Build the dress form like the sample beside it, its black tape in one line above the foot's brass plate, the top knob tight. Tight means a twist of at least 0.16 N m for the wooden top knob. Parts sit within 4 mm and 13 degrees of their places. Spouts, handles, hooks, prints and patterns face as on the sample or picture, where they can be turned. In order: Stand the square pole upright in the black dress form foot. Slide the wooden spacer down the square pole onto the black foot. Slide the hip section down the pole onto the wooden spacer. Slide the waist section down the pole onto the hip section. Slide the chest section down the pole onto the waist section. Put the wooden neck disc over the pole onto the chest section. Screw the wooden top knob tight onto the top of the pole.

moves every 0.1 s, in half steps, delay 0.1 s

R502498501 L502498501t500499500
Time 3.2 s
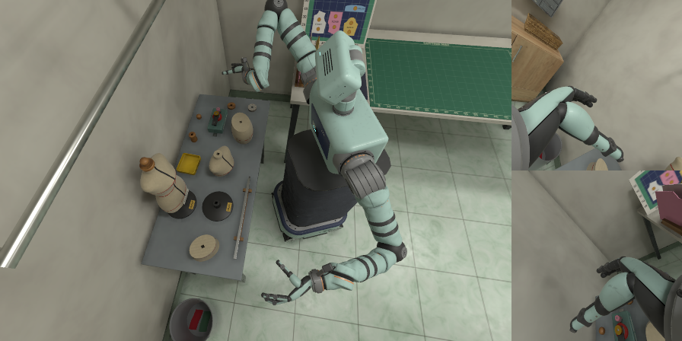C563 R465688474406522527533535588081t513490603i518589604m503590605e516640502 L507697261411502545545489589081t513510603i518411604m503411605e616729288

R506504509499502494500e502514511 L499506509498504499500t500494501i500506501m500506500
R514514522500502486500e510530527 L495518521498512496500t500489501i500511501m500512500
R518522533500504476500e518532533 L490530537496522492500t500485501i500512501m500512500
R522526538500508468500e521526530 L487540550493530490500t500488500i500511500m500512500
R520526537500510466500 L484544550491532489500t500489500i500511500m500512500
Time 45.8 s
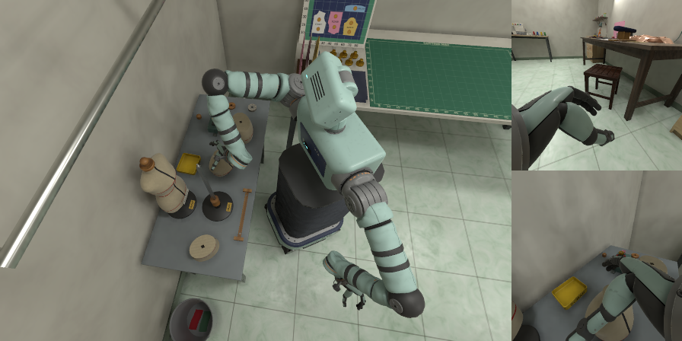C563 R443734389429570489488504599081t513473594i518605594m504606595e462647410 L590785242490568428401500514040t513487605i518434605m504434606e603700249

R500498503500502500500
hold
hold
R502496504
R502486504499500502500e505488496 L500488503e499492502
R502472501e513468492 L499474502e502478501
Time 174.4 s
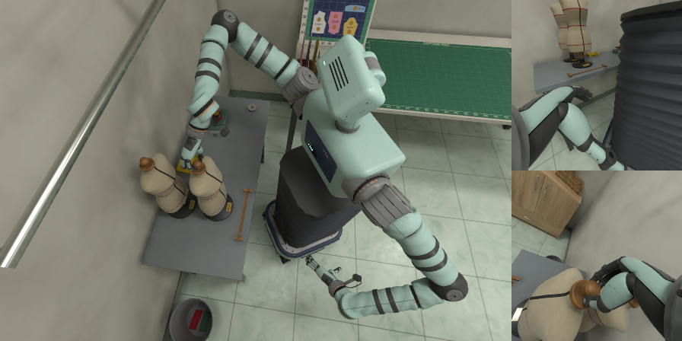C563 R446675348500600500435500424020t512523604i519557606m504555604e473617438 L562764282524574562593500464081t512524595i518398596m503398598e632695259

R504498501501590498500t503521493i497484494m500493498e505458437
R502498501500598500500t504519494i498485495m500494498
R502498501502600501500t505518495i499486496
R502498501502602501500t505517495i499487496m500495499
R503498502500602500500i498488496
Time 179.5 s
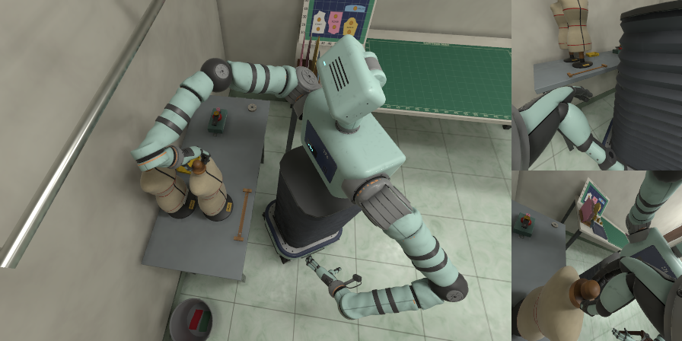C563 R447676347501600499572500570037t513514604i517564605m503564605e470620388 L562764281524574562593500464081t512524595i518398596m503398598e633695259

R500498507500398503500
R501498506500400503500
R499496504500400500500
R500496503500400500500
R500496503499402502500
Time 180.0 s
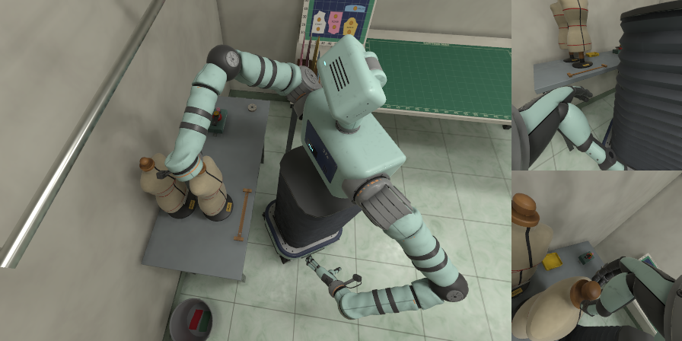C563 R446676348501600500482500598037t513514604i517564605m503564605e476610390 L562764281524574562593500464081t512524595i518398596m503398598e632695259

R502496504499402502500
R502496504500402500500
R499498504500402500500
R500498503498402499500
R500498503498402499500
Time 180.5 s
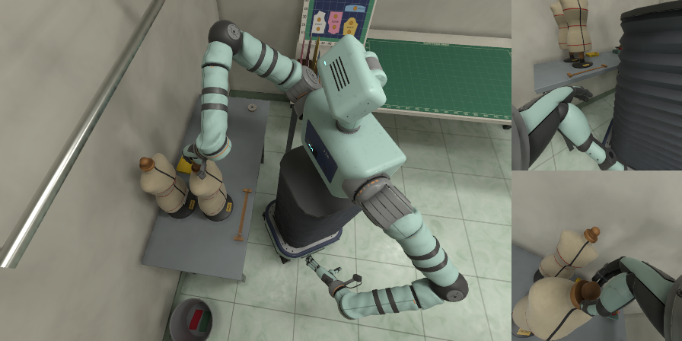C563 R446676348500600501409500540037t513514604i517564605m503564605e476605407 L562764281524574562593500464081t512524595i518398596m503398598e632695259

R500498503498402499500
R500496503498402499500
R500498503498400499500
R499498504498406499500
R498498503498428499500
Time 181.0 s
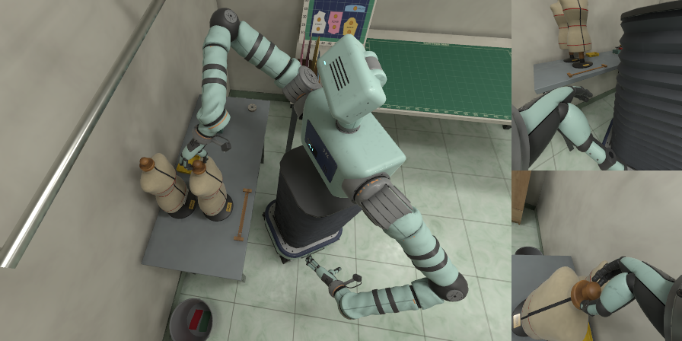C563 R447676347500600501415500447037t513514604i517564605m503564605e474612432 L562764281524574562593500464081t512524595i518398596m503398598e632695259

R498498503498454499500
R499498502498476499500
hold
hold
hold
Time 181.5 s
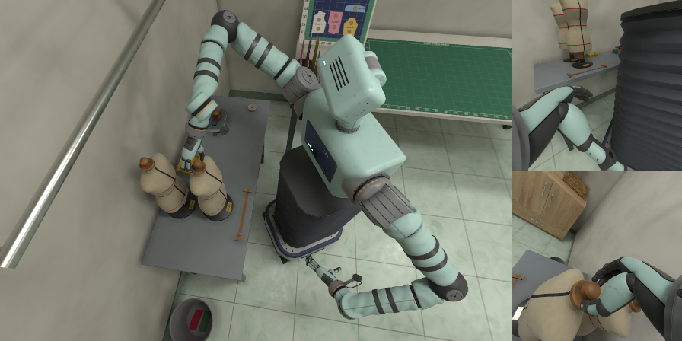C563 R446676348500600500443500418037t513514604i517564605m503564605e473617438 L562764281524574562593500464081t512524595i518398596m503398598e632695259

Rt500502500i500498500m501497500
Rt500508500i500492500m501492500
Rt500503500i500496500m500497500
Rt500508499i500496499m500498499
Rt501518495i500489497m500495498
Rt503528490i500482494m500491497
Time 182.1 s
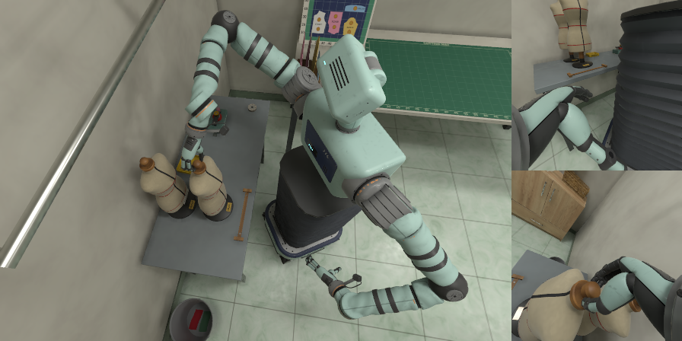C563 R446676348500600500442500418027t513519604i517559605m503559605e473617438 L562764281524574562593500464081t512524595i518398596m503398598e632695259

R502496501500504500500t503527490i500481494
R502496501500518500500i499480494m500492498
R503496502500536500500t502523491i498481494
R503496502500564500500t502518494i498485495m501496499
R503496502500588500500i499485496
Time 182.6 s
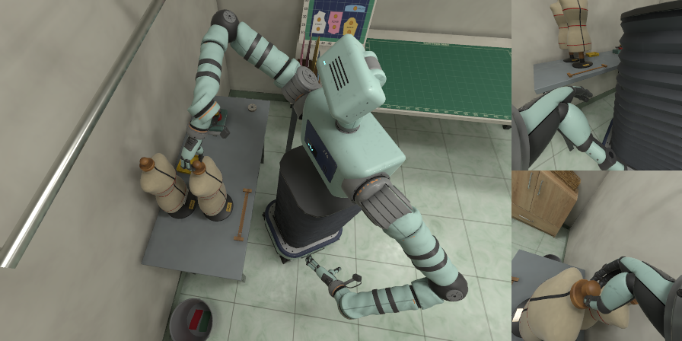C563 R446676348500600500431500428020t511523604i518558605m503555604e473616437 L562764282524574562593500464081t512524595i518398596m503398598e632695259

R502498501502600501500t505521493i499484495m501495499e507456419
R502498501502602501500t505524491i499482494m500494498
R502496501500602500500t506527489i499480493m500493497
R502496501500600500500
R503496502503600500500
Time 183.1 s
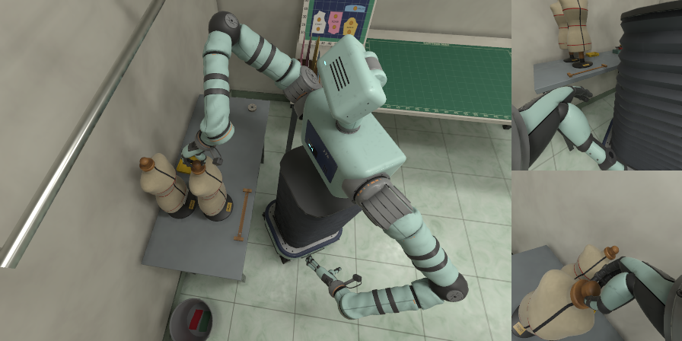C563 R446676348500600499401500511020t511523604i518557605m503555604e475606416 L562764281524574562593500464081t512524595i518398596m503398598e632695259

R505496503501602498500
R503496502500602500500
R503498502500602500500
R503498502500600500500
R502496504500600500500
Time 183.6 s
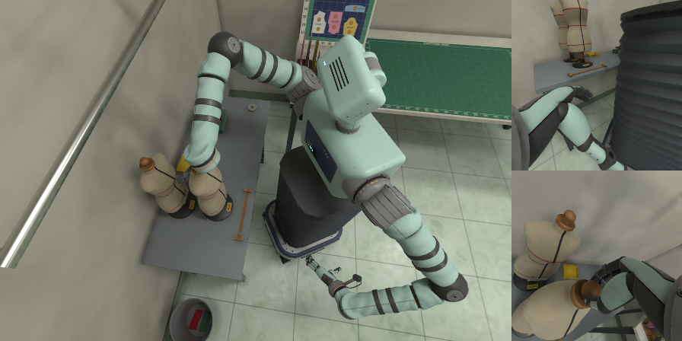C563 R446676348500600500454500589020t511524604i519557605m503555604e476607394 L562764281524574562593500464081t512524595i518398596m503398598e632695259

R500498503500600500500
R500498503500600500500t507527489
R502498504498598499500
R502498504498598499500
R500496503500600500500
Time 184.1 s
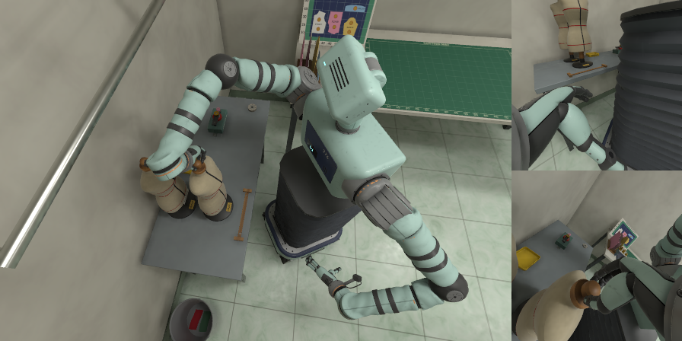C563 R446676347500600500547500588020t512523604i519557605m503555604e473616386 L562764281524574562593500464081t512524595i518398596m503398598e632695259

R500496503500600500500
R502498504498598499500
R501498506497598500500
R501498506499600502500
R502498504499600502500
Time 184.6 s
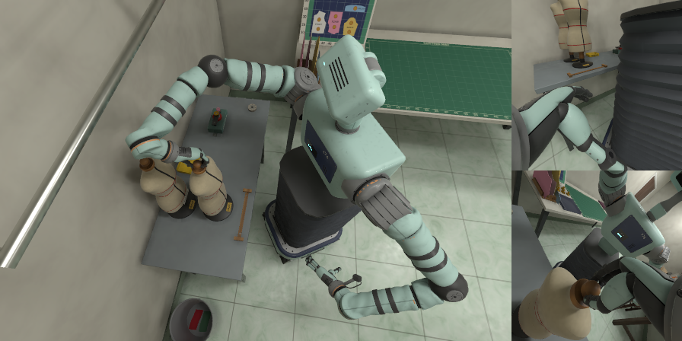C563 R446676347500600501599500511020t513523604i519557605m503555604e464626400 L562764281524574562593500464081t512524595i518398596m503398598e633695259

R500498503497600500500
R500498503497602500500
R503496502499602502500
R503496502498600503500
R502496501498600503500
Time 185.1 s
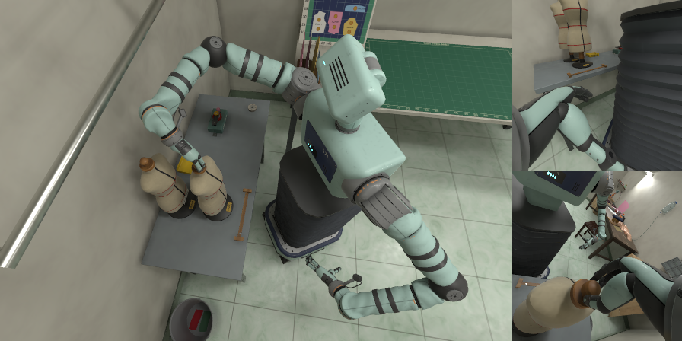C563 R446676348501600502565501424020t513523604i519557605m503555604e464628426 L562764281524574562593500464081t512524595i518398596m503398598e632695259

R502496501496596502500t507527489i498479492m501495498
R504496501496574502500
R504496501498548503500
R503496500499524502500t505524491i498481493m500496499
Rt504519494i498485495m500498500
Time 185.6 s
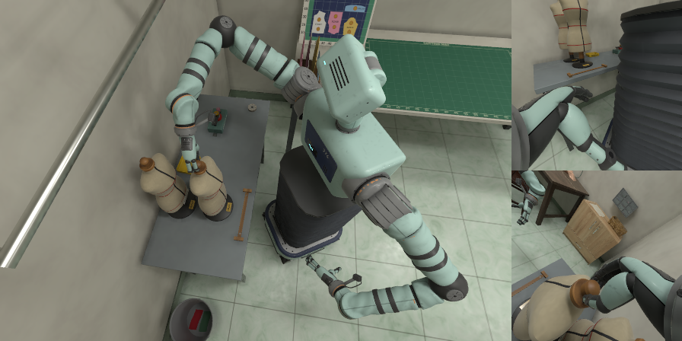C563 R446676348500600500494500400020t514523604i519557605m504555604e471620438 L562764282524574562593500464081t512524595i518398596m503398598e632695259

hold
hold
Rt504519494
R503496502
hold
hold
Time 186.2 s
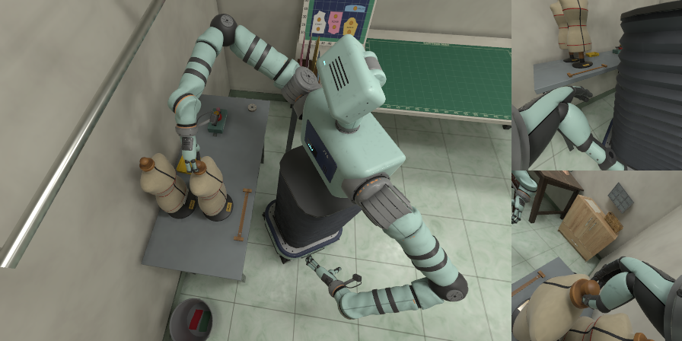C563 R446676347500600500491500400021t515523604i518558605m504555604e471620438 L562764281524574562593500464081t512524595i518398596m503398598e632695259

R503496502500498500500t503515496i499488497
R503496502500492500500t501505499i499496499m500499500
R502496501500478500500t500499500i500501500m500501500
R502496501500462500500t500499500i500501500m500502500
R500498503500434500500t500499500i500501500m500503500
R502498501500408500500t499498500i500502500m500503500
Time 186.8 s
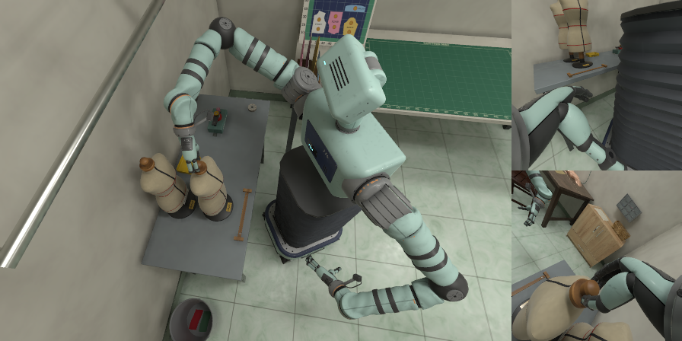C563 R446676347500600500508500400024t515521605i518560605m504556604e469623437 L562764282524574562593500464081t512524595i518398596m503398598e632695259

R502498501500396500500t499494500i500505500m500506500
R503498500500394500500t499494500
R503498500500396500500t499496500i500502500m500504501
R503498502499394502500t499498500m500503501
R503496502500394503500
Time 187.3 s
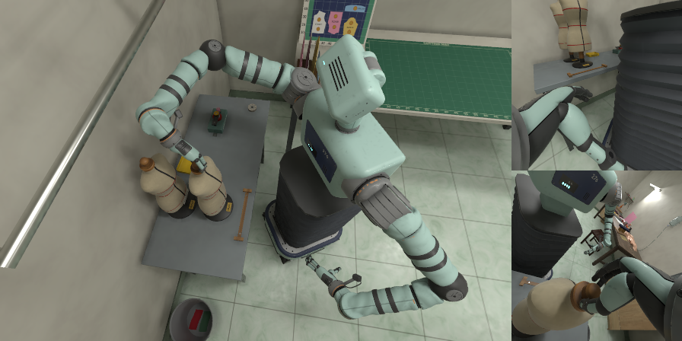C563 R446676347501600500586499449036t514515605i518565605m504562605e462629418 L562764281524574562593500464081t512524595i518398596m503398598e632695259

R503496502502396501500t499500500
R503498502502396501500
R502498501500394503500
R500496503502394504500
R501496506502396504500
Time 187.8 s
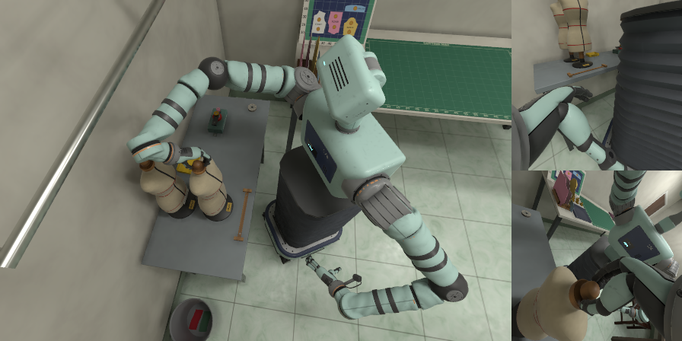C563 R447676347501600499589499546037t513514605i518564605m504564605e467624393 L562764281524574562593500464081t512524595i518398596m503398598e632695259

R500496507500394503500
R500496507500394503500
R501496506500394503500
R499496504502400501500
R500496503502424501500
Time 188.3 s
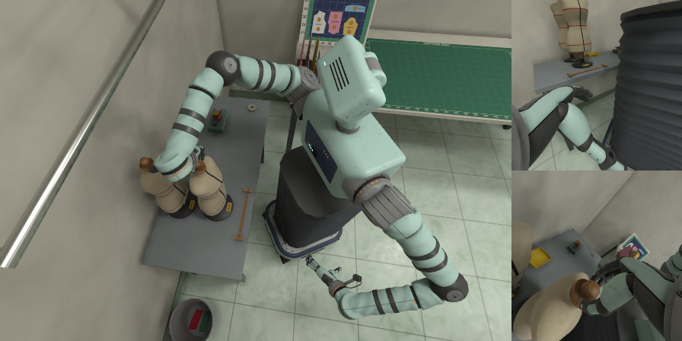C563 R447676347500600500508500600037t513515605i518564605m504564605e475613388 L562764281524574562593500464081t512524595i518398596m503398598e632695259

R500498503499450502500
R500498503499474502500
hold
hold
R500498503t500503500i500497500m500497500
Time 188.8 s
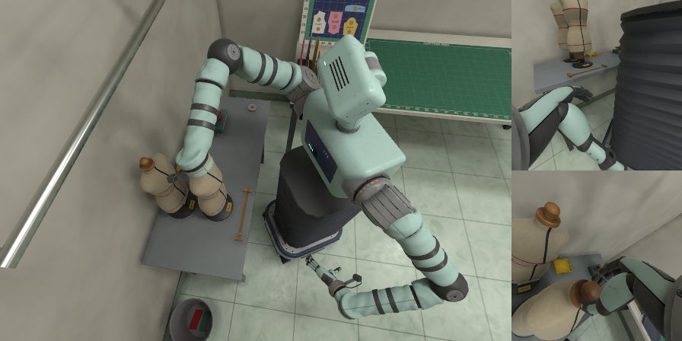C563 R446676347500600500466500594037t513515605i518564605m504564605e476609392 L562764281524574562593500464081t512524595i518398596m503398598e632695259

R498498503t500509500i500491500m500491500
Rt500504500i500498500m500499500
Rt501513497i499492498m500496498
Rt499500500i500495500m500495500
Ri500501500m500496500
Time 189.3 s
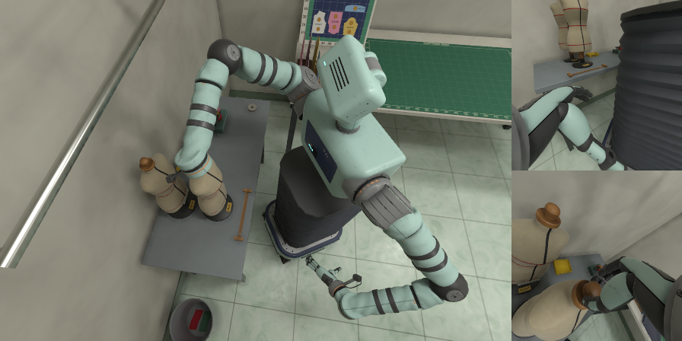C563 R446676347500600500466500594024t513522604i518558605m504559605e476609392 L562764281524574562593500464081t512524595i518398596m503398598e632695259

R502496504t500508498i500496499m500499500
Rt502522493i499489496m500498498
Rt502523492i499487496m500496498
R500496503500504500500t502520494
R503496502500516500500t502520494i500486496m500493498
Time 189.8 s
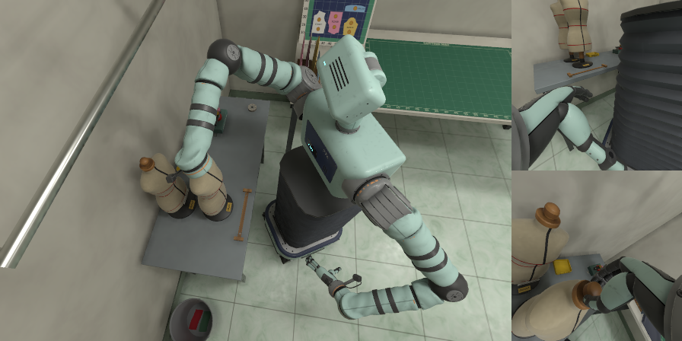C563 R446676348500600500467500594022t513524604i517557605m503558605e476609392 L562764281524574562593500464081t512524595i518398596m503398598e632695259

R503496502498534499500t502520493
R502496504498564499500t502521493i499485496
R500498503500586500500t503521492m501492497
R502498501500594500500t503523491i499484495
R503496502500596500500t504526490i499482494m501491497
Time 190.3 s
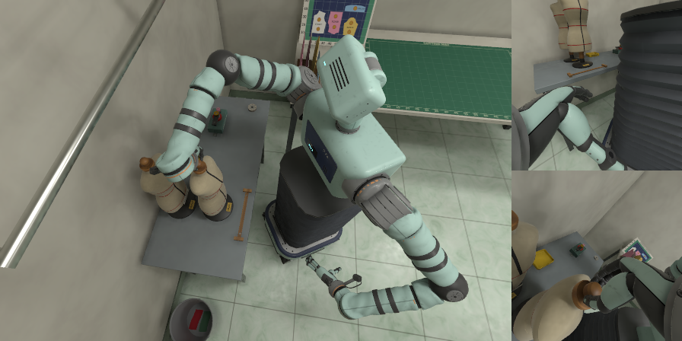C563 R446676347500600500522500598021t512524604i518557605m503558605e475613387 L562764281524574562593500464081t512524595i518398596m503398598e632695259

R502498504500596500500t504528488i499481493m500490496
R502498504499596502500
R502498504499596502500
R502498504498596499500
R502498504498598499500
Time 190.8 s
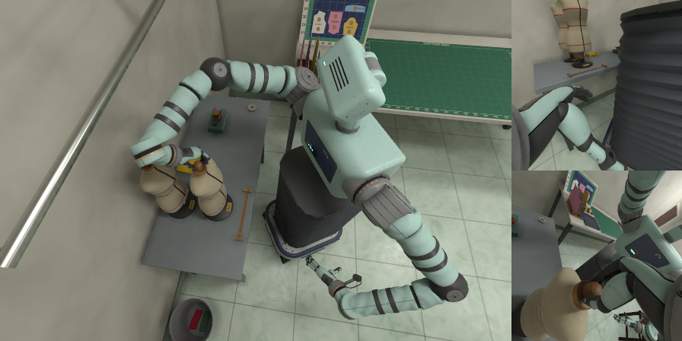C563 R446676347500600500591500540020t512524604i517556605m503558605e468622392 L562764281524574562593500464081t512524595i518398596m503398598e633695259

R500498503500596500500
R500496503500584500500t504526489i500482494m501491497
R503496502497572500500
R503496502497558500500
R503496502499546502500t505525490i498484494
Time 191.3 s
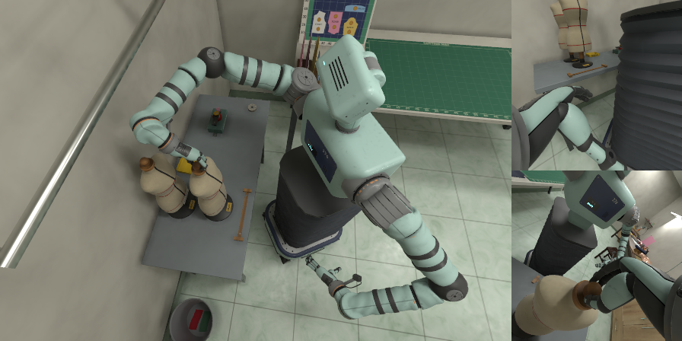C563 R446676347501600500593500462020t511524604i520555605m504558605e462629413 L562764281524574562593500464081t512524595i518398596m503398598e633695259

R502496501499540502500
R502496501499536502500t508524491i497486495
R502496501499532502500t508523491
R503496502500528500500t509523491
R503496502500518500500i499487496
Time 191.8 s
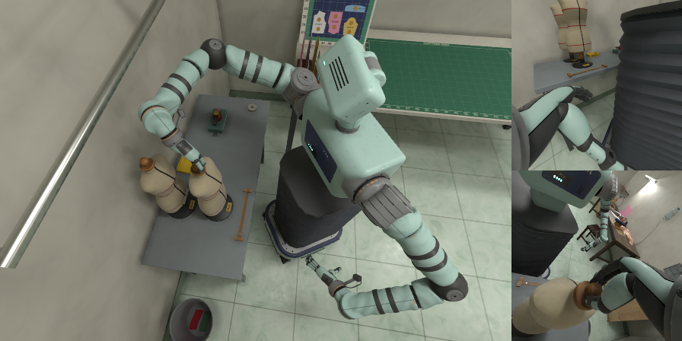C563 R446676347500600500574500433020t510524604i518555605m504559605e463630423 L562764282524574562593500464081t512524595i518398596m503398598e632695259

R502496501
hold
hold
hold
R502496501500498500500t506517494i499492497m500493497
R502496501500496500500t502506498i500497499m500497499
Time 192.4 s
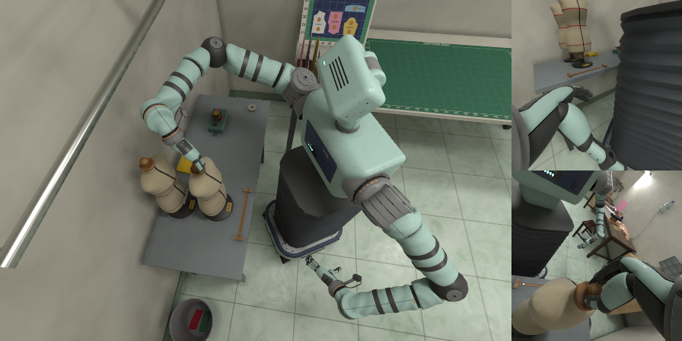C563 R447676347500600500571500429020t511524604i518554605m504559605e463630425 L562764281524574562593500464081t512524595i518398596m503398598e632695259

R502496501500486500500t500499500i500501500m500501500
R502496501500472500500t500499500i500501500m500501500
R502496501499450502500t500499500i500502500m500502500
R503498502499434502500t500499500i500502500m500503500
R503498502500444500500t500493500i500506500m500506500
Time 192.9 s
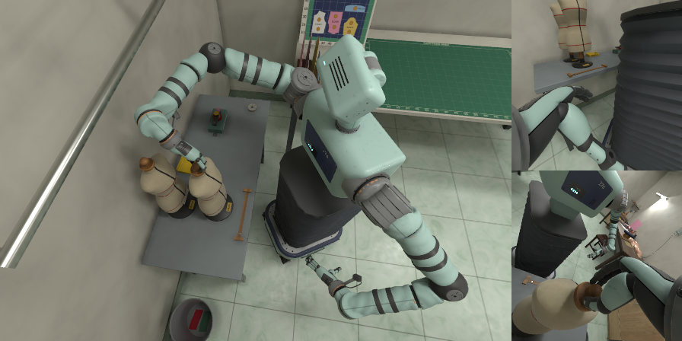C563 R446676347500600499589500454025t511521604i518556605m504561605e462630419 L562764282524574562593500464081t512524595i518398596m503398598e632695259

R502498501501464498500t501492500i500507500
R502496501502482501500t501494500m500502500
R502496504t501498500i499503500m500499500
R502498504500498500500
hold
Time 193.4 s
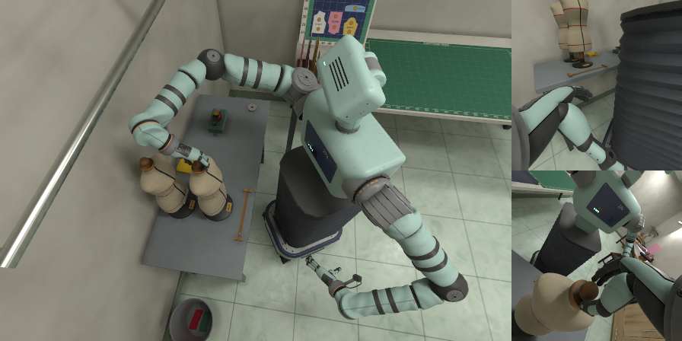C563 R447676347500600500597500477037t512514604i518563605m504565605e462629410 L562764281524574562593500464081t512524595i518398596m503398598e632695259

hold
hold
hold
hold
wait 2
R501498506
